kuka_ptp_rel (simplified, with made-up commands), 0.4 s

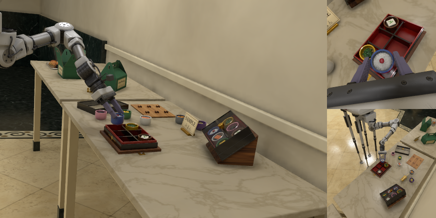R joints -36 106 103 131 133 45 -73, 673 -282 101, 49 -52 -70, -73 -69 1, 55. Torso joints 608. Base. Camera 99 -1708 543, 47 85 -25, 88 -46 11

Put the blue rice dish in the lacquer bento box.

PTP_REL {A1 0.81, A2 -3.52, A3 3.47, A4 -0.57, A5 5.64, A6 0.50, A7 -1.52}
GRIP(45.0)
SET_torso({t1 -0.9})
